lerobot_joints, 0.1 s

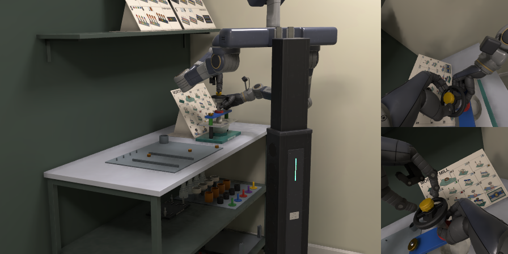R joints 23 38 -42 64 82 -52 5, 604 -7 179, -15 87 -47, 98 18 0, 7, tips 16 30 124, 15 60 125, 6 45 62, -10 43 56, -22 42 51. L joints 14 70 -62 76 47 -77 23, 603 -2 272, 0 1 -100, -89 46 0, 35, tips 15 -23 124, 24 -73 125, 7 -73 125, -10 -40 65, -21 -39 59. Torso joints 707. Base. Camera -1967 1197 644, 91 -36 -20, -37 -93 -1
{"right_j1.pos": 23.3, "right_j2.pos": 37.8, "right_j3.pos": -41.8, "right_j4.pos": 63.6, "right_j5.pos": 82.5, "right_j6.pos": -51.6, "right_j7.pos": 5.4, "right_grip.pos": 8, "right_thumb_x.pos": 15.9, "right_thumb_y.pos": 30.0, "right_thumb_z.pos": 124.5, "right_index_x.pos": 15.5, "right_index_y.pos": 59.9, "right_index_z.pos": 125.5, "right_middle_x.pos": 6.4, "right_middle_y.pos": 44.9, "right_middle_z.pos": 62.4, "right_ring_x.pos": -10.5, "right_ring_y.pos": 42.9, "right_ring_z.pos": 55.6, "right_little_x.pos": -22.1, "right_little_y.pos": 42.1, "right_little_z.pos": 51.1, "left_j1.pos": 13.7, "left_j2.pos": 70.4, "left_j3.pos": -61.8, "left_j4.pos": 76.1, "left_j5.pos": 46.9, "left_j6.pos": -76.6, "left_j7.pos": 23.5, "left_grip.pos": 36, "left_thumb_x.pos": 15.0, "left_thumb_y.pos": -23.2, "left_thumb_z.pos": 123.5, "left_index_x.pos": 23.7, "left_index_y.pos": -72.8, "left_index_z.pos": 125.0, "left_middle_x.pos": 6.5, "left_middle_y.pos": -72.7, "left_middle_z.pos": 125.2, "left_ring_x.pos": -9.9, "left_ring_y.pos": -40.1, "left_ring_z.pos": 65.2, "left_little_x.pos": -21.5, "left_little_y.pos": -39.2, "left_little_z.pos": 59.1, "t1.pos": 706.8, "forward.pos": 0.0, "left.pos": 0.0, "turn_left.pos": 0.0}

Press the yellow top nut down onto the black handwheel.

{"right_j1.pos": 23.4, "right_j2.pos": 37.8, "right_j3.pos": -41.9, "right_j4.pos": 63.9, "right_j5.pos": 82.4, "right_j6.pos": -51.7, "right_j7.pos": 5.7, "right_grip.pos": 0, "right_thumb_x.pos": 21.9, "right_thumb_y.pos": 63.8, "right_thumb_z.pos": 110.3, "right_index_x.pos": 21.8, "right_index_y.pos": 30.9, "right_index_z.pos": 111.5, "right_middle_x.pos": 6.3, "right_middle_y.pos": 44.4, "right_middle_z.pos": 63.1, "right_ring_x.pos": -10.7, "right_ring_y.pos": 43.2, "right_ring_z.pos": 55.2, "right_little_x.pos": -21.7, "right_little_y.pos": 42.0, "right_little_z.pos": 51.1, "left_j1.pos": 14.0, "left_j2.pos": 69.8, "left_j3.pos": -62.7, "left_j4.pos": 75.8, "left_j5.pos": 46.7, "left_j6.pos": -75.6, "left_j7.pos": 23.5, "left_grip.pos": 42, "left_thumb_x.pos": 14.6, "left_thumb_y.pos": -19.0, "left_thumb_z.pos": 124.0, "left_index_x.pos": 24.0, "left_index_y.pos": -74.6, "left_index_z.pos": 125.2, "left_middle_x.pos": 6.5, "left_middle_y.pos": -74.1, "left_middle_z.pos": 125.8, "left_ring_x.pos": -10.0, "left_ring_y.pos": -40.2, "left_ring_z.pos": 66.3, "left_little_x.pos": -21.4, "left_little_y.pos": -38.9, "left_little_z.pos": 60.1, "t1.pos": 706.6, "forward.pos": 0.1, "left.pos": 0.2, "turn_left.pos": 0.0}
